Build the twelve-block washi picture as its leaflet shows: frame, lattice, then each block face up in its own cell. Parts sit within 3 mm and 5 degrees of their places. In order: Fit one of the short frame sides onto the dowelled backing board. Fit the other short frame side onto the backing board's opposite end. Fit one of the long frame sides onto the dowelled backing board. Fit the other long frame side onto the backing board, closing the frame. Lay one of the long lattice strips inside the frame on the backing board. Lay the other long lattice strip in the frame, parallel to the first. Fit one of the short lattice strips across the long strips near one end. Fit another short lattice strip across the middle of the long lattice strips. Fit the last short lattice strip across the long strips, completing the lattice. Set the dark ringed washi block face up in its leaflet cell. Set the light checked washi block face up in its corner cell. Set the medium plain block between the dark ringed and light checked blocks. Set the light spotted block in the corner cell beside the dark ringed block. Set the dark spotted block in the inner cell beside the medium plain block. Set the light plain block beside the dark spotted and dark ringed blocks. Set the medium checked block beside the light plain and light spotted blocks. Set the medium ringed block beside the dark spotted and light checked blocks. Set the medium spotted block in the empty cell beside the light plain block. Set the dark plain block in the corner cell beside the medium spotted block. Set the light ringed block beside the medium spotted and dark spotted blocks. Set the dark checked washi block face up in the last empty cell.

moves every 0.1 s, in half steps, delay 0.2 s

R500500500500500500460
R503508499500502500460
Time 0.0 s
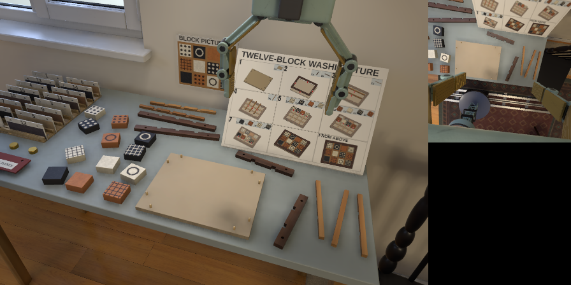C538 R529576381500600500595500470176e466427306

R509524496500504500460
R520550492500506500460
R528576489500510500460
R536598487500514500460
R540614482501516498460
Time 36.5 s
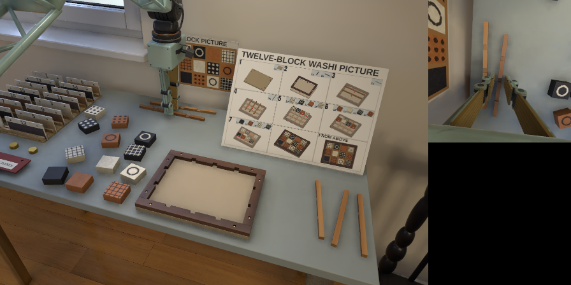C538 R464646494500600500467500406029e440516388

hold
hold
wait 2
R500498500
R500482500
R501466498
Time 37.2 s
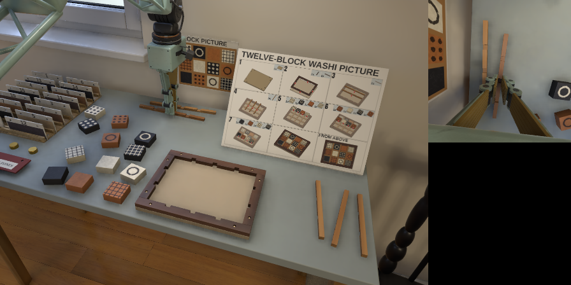C538 R464648494500600500467500406011e440517388

R505452487
R510454471
R524460440
R535472408
R543486383499498502500
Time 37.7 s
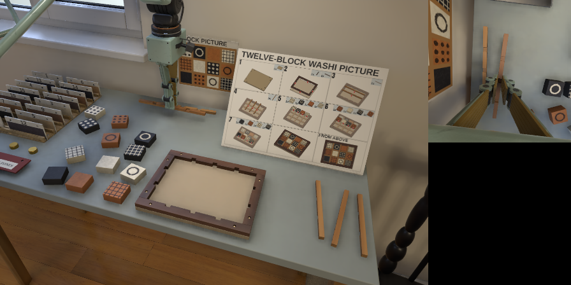C538 R465640491500600500467500406011e441508385

R547492371
R549496368
R548498370
R549498368493498501500
R548498370
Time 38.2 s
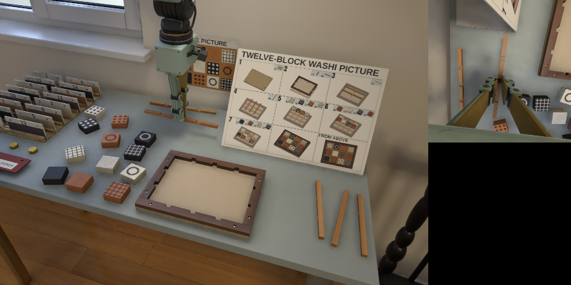C538 R476636463500600503468503405011e448480370

R550498371
R550500371494498499500
R546502373
R543504379
R538508398
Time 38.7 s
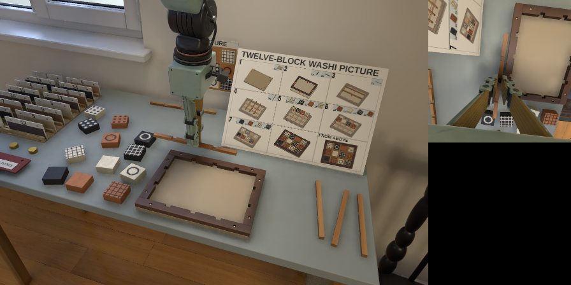C538 R487636433500600503469502405011e458463355

R531512421495498502500
R520520452
R512524477
R504518493
hold
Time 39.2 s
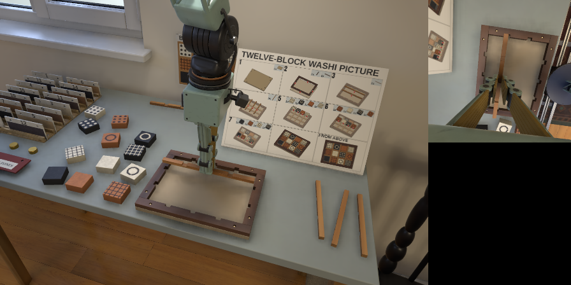C538 R498638406499600502470502405011e466457345

hold
hold
hold
R500502500
R500506500
R500508500
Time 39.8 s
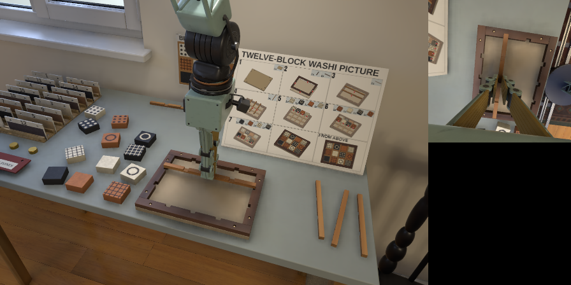C538 R498640405500600500470500405011e466458346

R500508500
R500508500
R500510500
R500512500
R500510500
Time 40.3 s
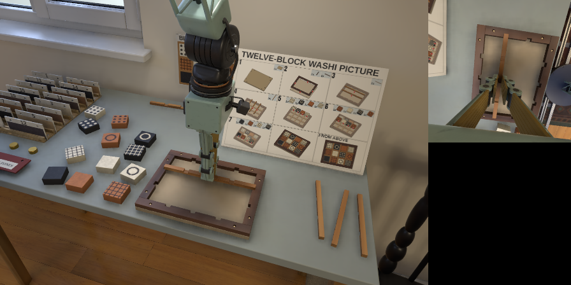C538 R498642405500600500470500405011e467459347

R500510500
R500510500
hold
hold
R500500500
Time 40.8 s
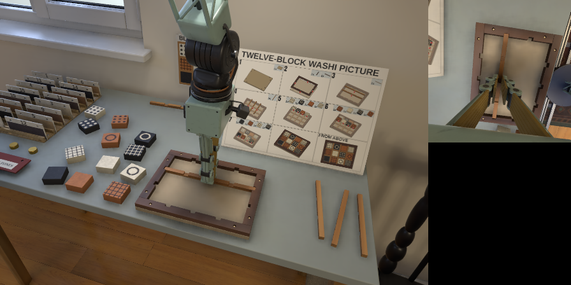C538 R498644405500600500470500405011e468461348

hold
hold
hold
R500500500500500500510
R500500500500500500508
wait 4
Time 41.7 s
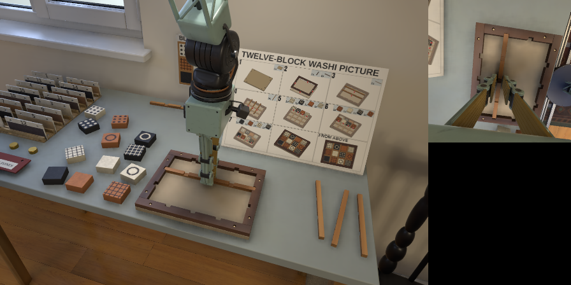C538 R498644405500600500470500405019e468461348

R500496500
R500484500
R499470506
R495460520
R490460542
R484468575501498498500
R477480603
